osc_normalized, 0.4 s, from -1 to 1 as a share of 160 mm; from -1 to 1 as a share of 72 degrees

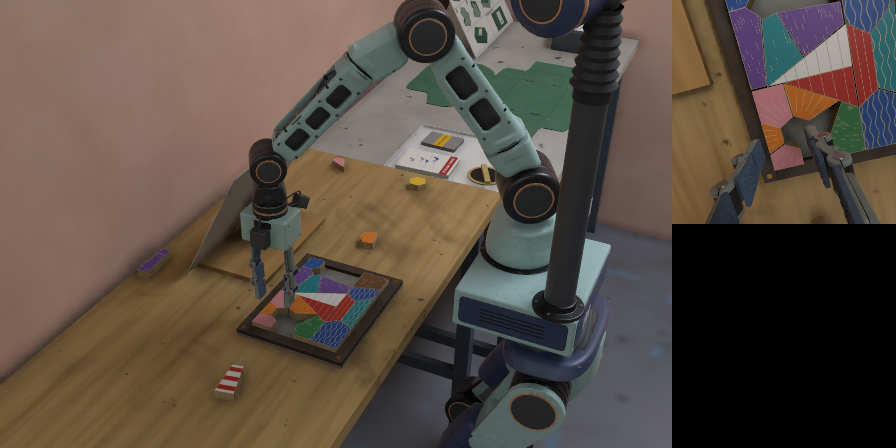R 432 241 72, 0 0 -100, -100 -3 0, 50. Base. Camera -299 1390 1086, 39 -75 -54, -89 -46 -1

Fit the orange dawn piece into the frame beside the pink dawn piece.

[-0.077, -0.576, 0.031, -0.002, 0.004, 0.041, 0.27, 0.000, 0.000, 0.000]
